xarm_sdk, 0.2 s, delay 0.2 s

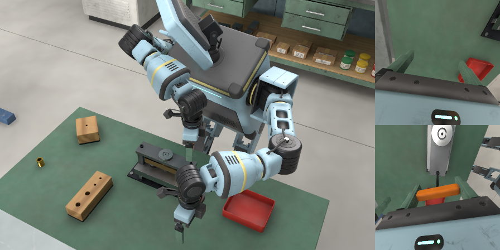R 397 110 238, 0 -1 -100, -89 -46 1, 83. L 619 257 182, 0 -1 -100, -99 -14 0, 110. Base. Camera 1154 623 1212, -60 -42 -69, -57 82 0
right.set_servo_cartesian([397.1, 109.5, 237.9, 179.5, -0.6, -62.8])
right.set_gripper_position(642)
left.set_servo_cartesian([618.8, 256.7, 181.6, 179.9, -0.3, -81.9])
left.set_gripper_position(850)
base.move(0.0, 0.0, 0.0)

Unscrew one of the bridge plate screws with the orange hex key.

right.set_servo_cartesian([397.4, 109.0, 233.1, 179.5, -0.5, -62.5])
right.set_gripper_position(567)
left.set_servo_cartesian([618.8, 256.7, 181.4, 179.9, -0.3, -81.9])
